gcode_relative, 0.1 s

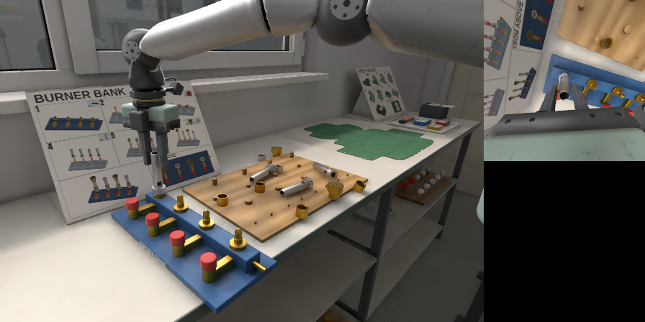R 606 -461 131, 0 0 -100, -71 70 0, 29. Base. Camera 655 156 358, -35 -86 -36, -93 37 1

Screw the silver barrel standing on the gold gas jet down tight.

G91 G1 X0.0 Y0.0 Z0.0 A0.0 B0.0 C12.8 S29.4
